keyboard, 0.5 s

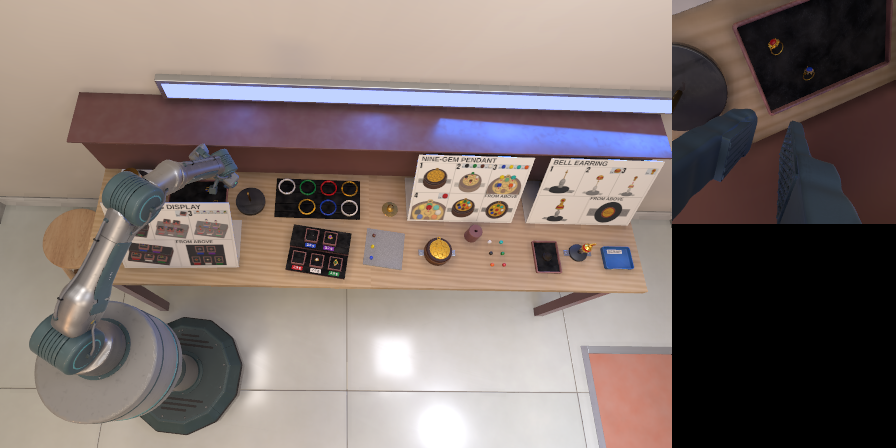R -363 1481 740, -22 94 28, -77 -34 54, 24. Base. Camera 1630, 4 93 36, 100 -4 0

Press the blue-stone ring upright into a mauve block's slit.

> a76 f80 s11 k6 q13 l2
